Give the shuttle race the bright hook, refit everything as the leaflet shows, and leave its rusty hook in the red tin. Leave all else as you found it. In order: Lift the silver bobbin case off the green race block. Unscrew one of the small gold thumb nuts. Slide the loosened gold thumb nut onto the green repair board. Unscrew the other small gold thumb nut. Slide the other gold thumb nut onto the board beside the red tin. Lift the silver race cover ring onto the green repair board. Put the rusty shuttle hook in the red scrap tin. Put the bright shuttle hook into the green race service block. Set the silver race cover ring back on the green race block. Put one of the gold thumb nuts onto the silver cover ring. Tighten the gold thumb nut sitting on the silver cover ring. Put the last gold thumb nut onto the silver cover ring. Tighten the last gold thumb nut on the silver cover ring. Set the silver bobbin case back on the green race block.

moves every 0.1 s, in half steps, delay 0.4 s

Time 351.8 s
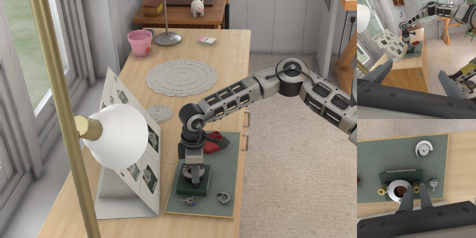C536 R495741508500600500498500400018e562671528 L515694380499527596589544488110e568726315

R500500500500612500500
R500500500500616500500
R500500500500614500500
R500500500500614500500e502490495
R500500500500616500500
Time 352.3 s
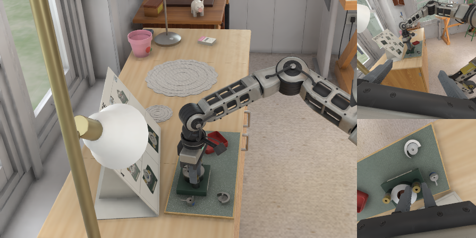C536 R495740508500600500456500410025e562669527 L515694380499527596589544488110e568726315

R500502500500616500500
R500500500501616502500
R500500500500616500500
R500500500500614500500e500488491
R500500500500614500500
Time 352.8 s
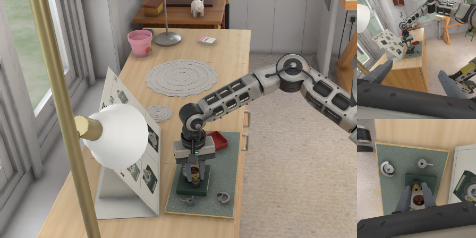C536 R495741508500600500400500494025e562666525 L515694380499527596589544488110e568726315

R500500500500616500500e501496497
R500500500500616500500
R500502500500616500500e502502504
R499500498500614500500
R501502502500614500500e502504504
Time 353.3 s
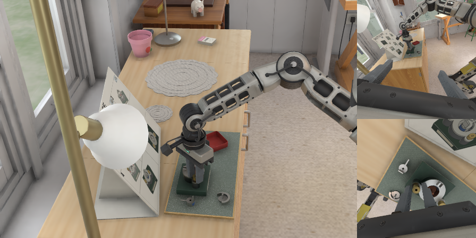C536 R495741508500600500446500584025e561662522 L515694380499527596589544488110e568726315

R500500500500616500500
R503500501500616500500e502502504
R499498498500616500500e501500502
R500500500500616500500e500504504
R500500500500616500500
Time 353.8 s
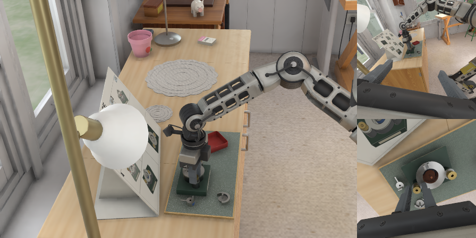C536 R495741508500600500546500589025e561662522 L515694380499527596589544488110e568726315

R500500500500614500500e500502500
R500500500500614500500
R500502500500616500500e501502502
R499500498500608500500
R500500500500568500500e500500500
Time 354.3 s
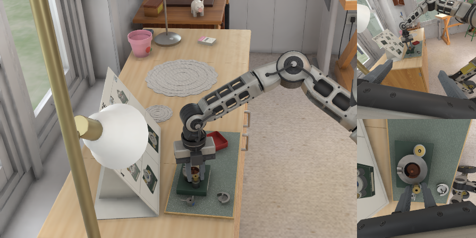C536 R495741508500600500600500503025e561661522 L515694380499527596589544488110e568726315

R500498500500526500500
R501500502
hold
hold
hold
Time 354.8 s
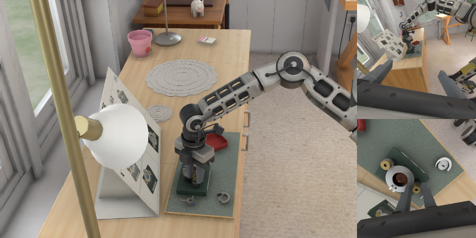C536 R494741508500600500570501428025e561661521 L515694380499527596589544488110e568726315

R500500500500500500475
hold
hold
hold
R500500500500474500500
R500500500500430500500
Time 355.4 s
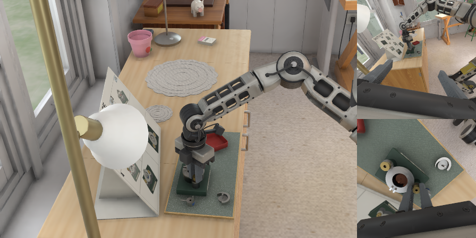C536 R495741508500600500569500428016e561661522 L515694380499527596589544488110e568726315

R500500500500398500500
R500500500500388500500e503518514
R500500500500386500500
R500500500500386500500
R500500500500386500500
R500500500500386500500e502518512
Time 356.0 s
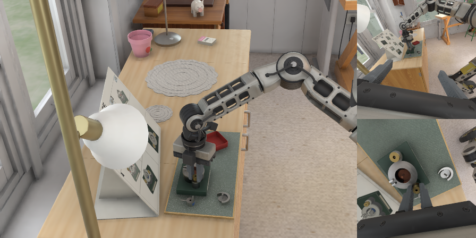C536 R495741508500600500593500464015e561663523 L515694380499527596589544488110e568726315

R500500500500386500500
R500500500500386500500
R500500500500386500500
R500500500500386500500e500516509
R500500500500386500500
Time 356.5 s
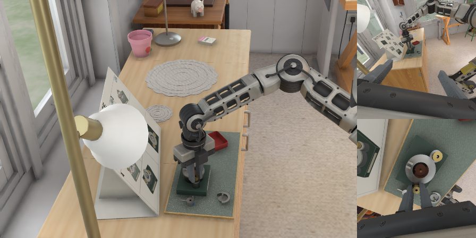C536 R495741508500600500578500562015e562667526 L515694380499527596589544488110e568726315

R500500500500386500500e500500500
R500500500500384500500
R500500500500384500500
R500500500500386500500e502496499
R500500500500386500500
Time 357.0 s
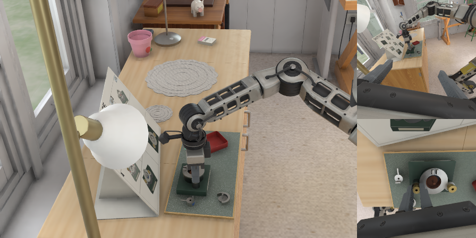C536 R495741508500600500486500599015e562670528 L515694380499527596589544488110e568726315

R500500500500386500500
R500498500500386500500
R500498500500386500500e500500500
R500498500500386500500
R500498500500386500500e501494497
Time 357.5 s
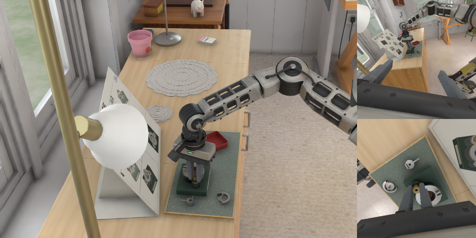C536 R495741508500600500407500537015e562670528 L515694380499527596589544488110e568726315

R500498500500384500500
R500498500500384500500
R500498500500386500500
R500498500500412500500
R500498500500456500500
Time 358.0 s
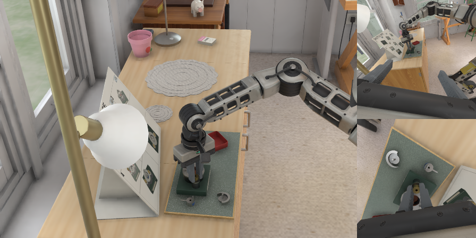C536 R495741508500600500422500438015e562670528 L515694380499527596589544488110e568726315

hold
R500498500500498500500
hold
hold
R500498500500500500510
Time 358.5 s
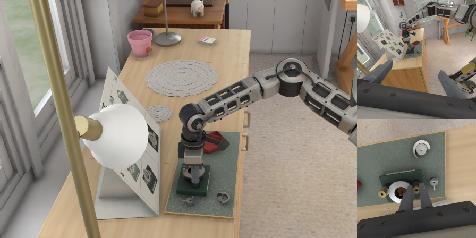C536 R495741508500600500492500400015e562671528 L515694380499527596589544488110e568726315

hold
hold
hold
R500502500500526500500
R500502500500570500500
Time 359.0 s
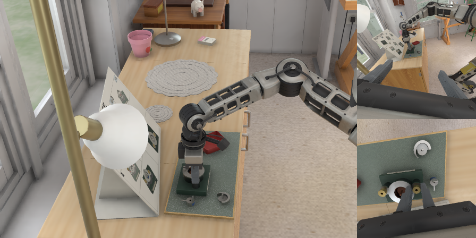C536 R495740508500600500493500400025e562671528 L515694380499527596589544488110e568726315

R500500500500602500500
R500500500500614500500e500492496
R500500500500616500500
R500500500500616500500
R500500500500616500500
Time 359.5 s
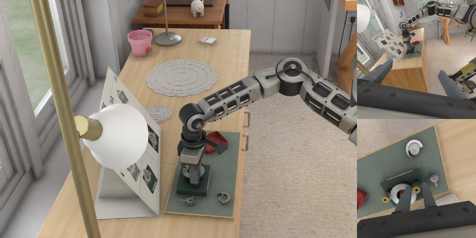C536 R495741508500600500461500408025e562670528 L515694380499527596589544488110e568726315

R500500500500616500500e502488495
R500500500501616502500
R500500500501614502500
R500500500500614500500
R500500500498616501500
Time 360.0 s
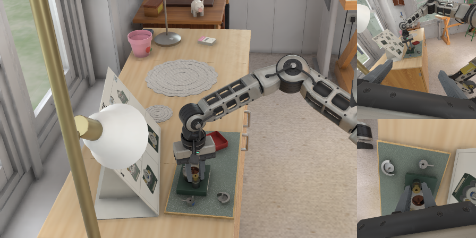C536 R495741508500600500401500489025e562667526 L515694380499527596589544488110e568726315

R500500500500616500500e499488489
R500498500500614500500e499494494
R500500500500614500500e499498498
R500500500500616500500e500498500
R500500500500616500500e500500500
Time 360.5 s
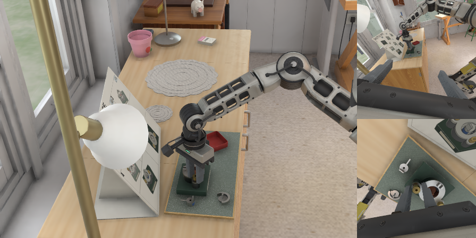C536 R495741508500600500441500581025e561663523 L515694380499527596589544488110e568726315

R500502500500616500500e500500500
R500500500500616500500e501502502
R500500500500616500500
R500500500500614500500e500500500
R500498500500614500500
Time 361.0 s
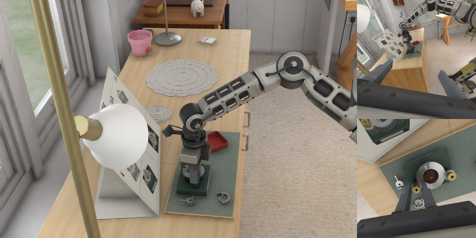C536 R495740508500600500542500591025e561662522 L515694380499527596589544488110e568726315

R501500502500616500500e501502502
R499500498500616500500
R500502500500616500500e502504504
R500498500500616500500
R501500502500590500500
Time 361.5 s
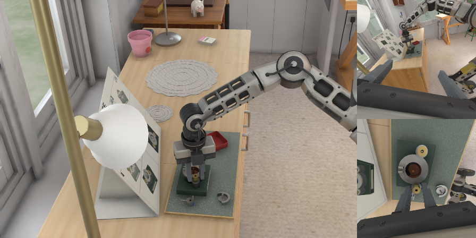C536 R495740508500600500600500509025e561661522 L515694380499527596589544488110e568726315

R499500498500544500500
R500500500
hold
R500500500500500500500
hold
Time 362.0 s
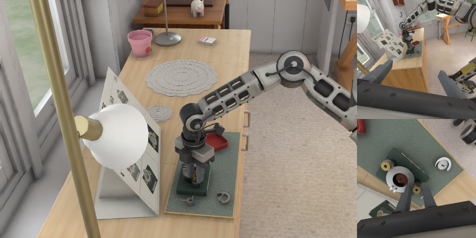C536 R495740508500600500567500426025e561660521 L515694380499527596589544488110e568726315

hold
R500500500500500500475
hold
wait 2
R500500500500474500500e503508510
R500500500500430500500
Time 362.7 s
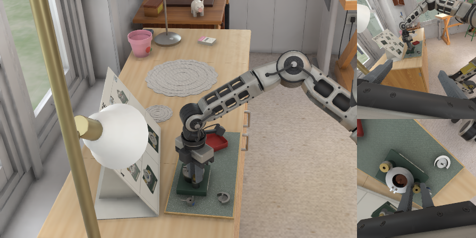C536 R495740508500600500565500424016e561660520 L515694380499527596589544488110e568726315

R500500500500398500500
R500500500500388500500
R500500500500386500500e503518514
R500500500500386500500
R500500500500386500500
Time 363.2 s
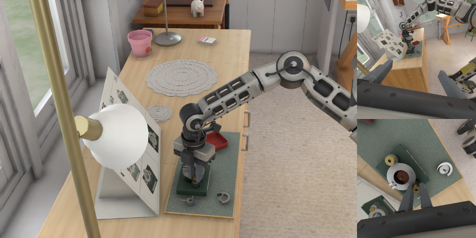C536 R495740508500600500586500450015e561661522 L515694380499527596589544488110e568726315

R500500500500386500500e502518512
R500500500500386500500
R500500500500386500500
R500500500500386500500
R500500500500384500500e502514508
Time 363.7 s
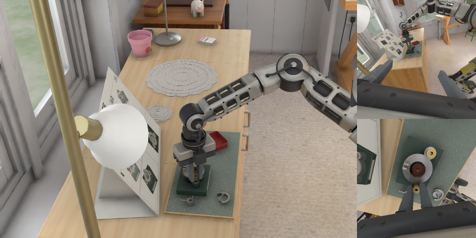C536 R495740508500600500587500549015e562665525 L515694380499527596589544488110e568726315

R500500500500384500500
R500500500500386500500
R500500500500386500500
R500500500500386500500
R500500500500386500500e499496498
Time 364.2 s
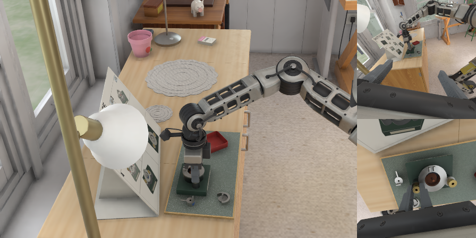C536 R495740508500600500500500600015e562669527 L515694380499527596589544488110e568726315

R500500500500386500500
R500498500500386500500
R500498500500386500500
R500498500500386500500e500492496
R500498500500384500500
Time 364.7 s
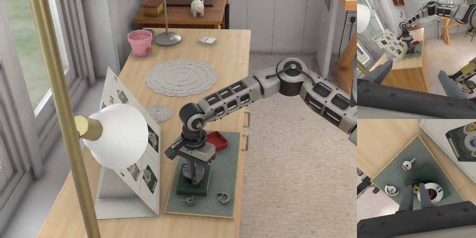C536 R495740508500600500414500551015e562670528 L515694380499527596589544488110e568726315

R500498500500384500500
R500498500500386500500
R500498500500386500500e499496498
R500498500500386500500
R500498500500410500500
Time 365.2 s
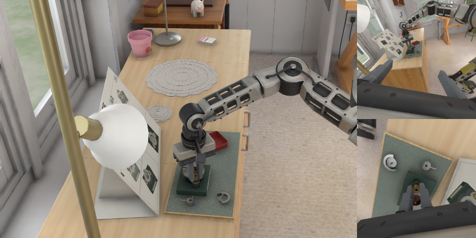C536 R495740508500600500413500450015e562670528 L515694380499527596589544488110e568726315

R500498500500454500500
hold
hold
R500498500500502500510
hold
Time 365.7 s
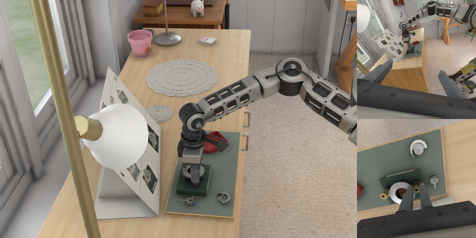C536 R495740508500600500486500401015e562670528 L515694380499527596589544488110e568726315

hold
hold
R500502500500508500500
R500502500500548500500
R500500500500592500500e501494497
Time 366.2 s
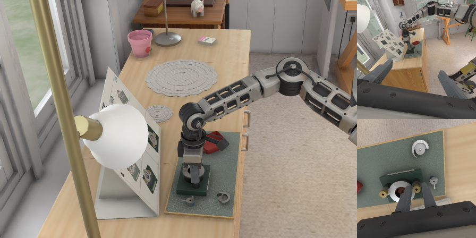C536 R495740508500600500487500401025e562670528 L515694380499527596589544488110e568726315

R500500500500614500500
R500500500500618500500
R500500500500618500500
R500500500500620500500e499490494
R500500500500620500500
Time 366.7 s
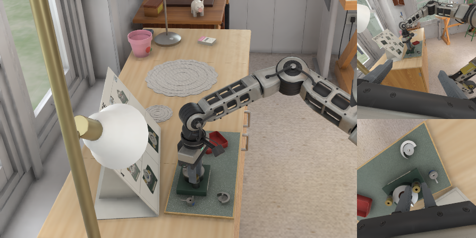C536 R495740508500600500446500416025e562669527 L515694380499527596589544488110e568726315

R500500500500618500500
R500500500500618500500
R500500500500620500500
R500500500500620500500
R500500500500618500500e502486490
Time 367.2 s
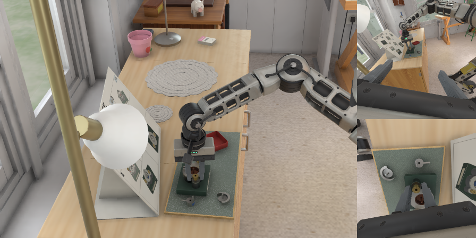C536 R495740508500600500400500509025e562666525 L515694380499527596589544488110e568726315

R500500500501618502500e501500502
R502500499500620500500
R500500500500620500500e500500500
R500500500500618500500
R500502500500618500500e499504503
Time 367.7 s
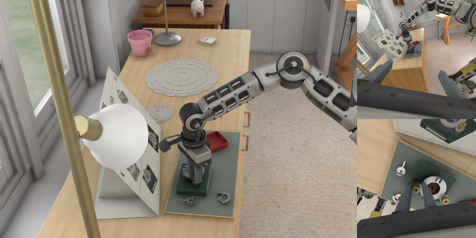C536 R495740508500600500462500592025e561662522 L515694380499527596589544488110e568726315

R500500500500612500500
R501500502500572500500
R500498500500526500500
hold
hold
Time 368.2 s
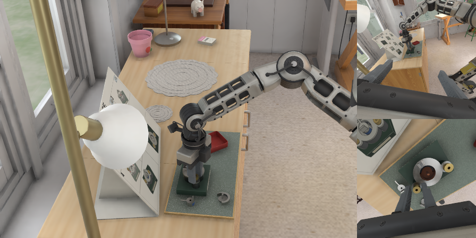C536 R495740508500600500564500577025e561661522 L515694380499527596589544488110e568726315

R500500500500500500475
hold
hold
hold
R500500500500492500500
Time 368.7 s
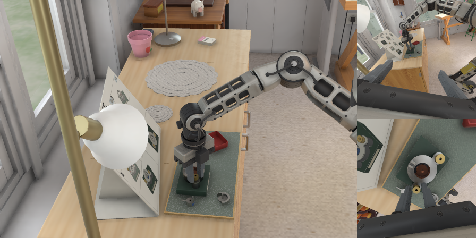C536 R495740508500600500579500561025e561661521 L515694380499527596589544488110e568726315

R500500500500454500500
R500500500500416500500e503518514
R500500500500396500500
R500500500500392500500
R500500500500390500500
R500500500500390500500
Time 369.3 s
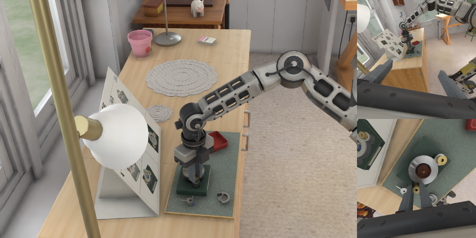C536 R495740508500600500570500571015e561661522 L515694380499527596589544488110e568726315

R500500500500390500500
R500500500500390500500e502518512
R500500500500390500500
R500500500500390500500
R500500500500390500500
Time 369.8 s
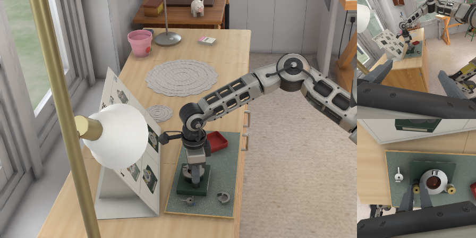C536 R495740508500600500480500598015e562665525 L515694380499527596589544488110e568726315

R500500500500392500500
R500500500500392500500
R500500500500390500500
R500500500500390500500
R500500500500390500500
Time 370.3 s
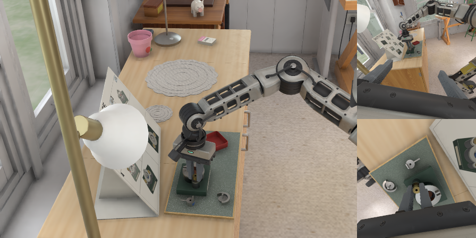C536 R495740508500600500406500535015e562669527 L515694380499527596589544488110e568726315

R500500500500390500500e501494497
R500500500500390500500
R500500500500390500500
R500500500500398500500
R500496500500436500500
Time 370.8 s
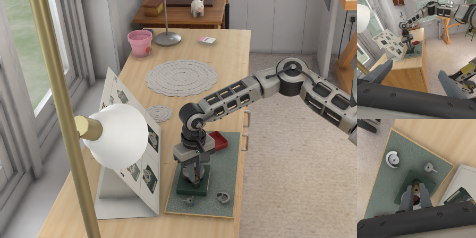C536 R495740508500600500420500440015e562671528 L515694380499527596589544488110e568726315

R500494500500476500500
hold
hold
R500500500500500500500
hold
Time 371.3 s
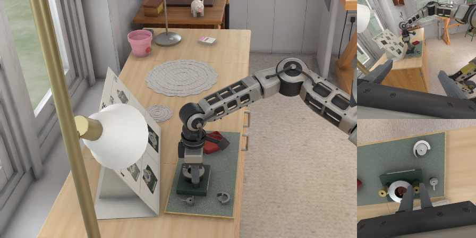C536 R495740508500600500495500400015e562670528 L515694380499527596589544488110e568726315

hold
R500492500
R500486500500504500500
R502488495500526500500
R505494488500552500500
R509500479500578500500
R512508476500594500500e501490497
R514516470500600500500e500492496
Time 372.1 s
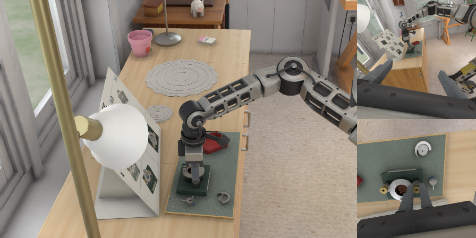C536 R495738508500600500496500400015e563670528 L515694380499527596589544488110e568726315

R516524466500602500500e499492494
R517528464500602500500
R518532466498604501500
R515532469498604501500
R512530476500602500500
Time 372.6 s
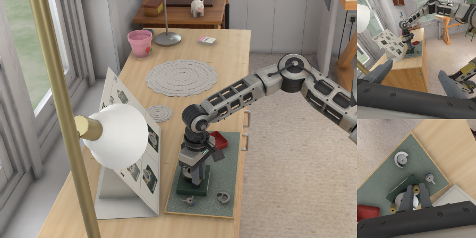C536 R497739502500600500432500427015e563667527 L515694380499527596589544488110e568726315

R508528485500602500500
R506526490500600500500e491496487
R503520494500588500500e494500492
R501514497500570500500e496510502
R500512500500540500500e498512505
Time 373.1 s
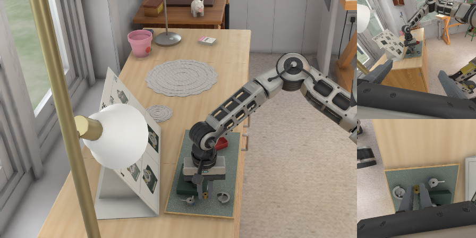C536 R501747494500600500401500512015e561664523 L515694380499527596589544488110e568726315

R501510502e498510505
R500506500
R500504500500500500500
hold
hold
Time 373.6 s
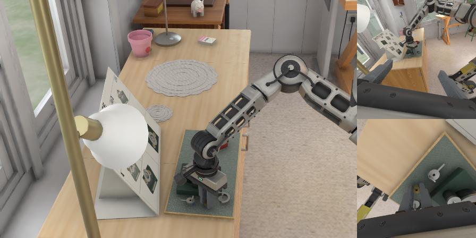C536 R502752492500600500431500572015e559664521 L515694380499527596589544488110e568726315

hold
R500500500500500500511
hold
hold
hold
R500498500
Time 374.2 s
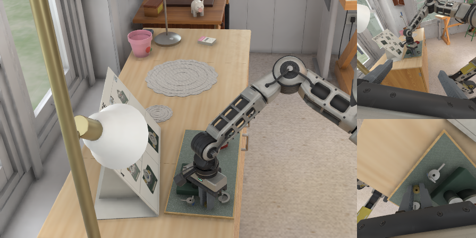C536 R502753493500600500432500573015e559665522 L515694380499527596589544488110e568726315

R500492500
R500484500
R500478500
R498476501500516500500
R498478505500542500500
R499478514500568500500
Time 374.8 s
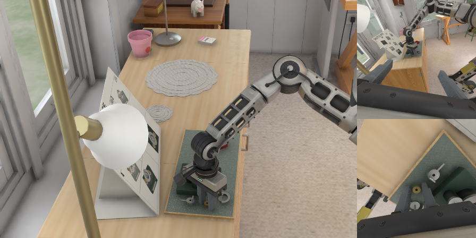C536 R502753493500600500432500573026e559665522 L515694380499527596589544488110e568726315

R497474524500590500500e515492510
R496472536500604500500e517496516
R496474548500608500500e517490511
R493472556500608500500e517490511
R492474561500608500500e517500518
